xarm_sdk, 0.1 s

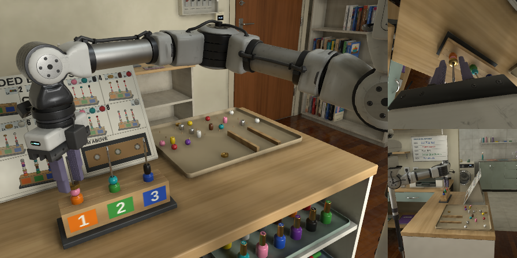R 536 488 117, 1 -1 -100, 71 -71 2, 31. Base. Camera -18 516 426, 81 -44 -39, -49 -87 -3
arm.set_servo_cartesian([535.7, 488.2, 116.6, 179.0, -0.2, 45.0])
arm.set_gripper_position(241)
base.move(0.0, 0.0, 0.0)

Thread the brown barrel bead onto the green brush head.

arm.set_servo_cartesian([535.7, 488.2, 124.6, 179.0, -0.2, 45.0])
base.move(-0.1, 0.1, 0.0)
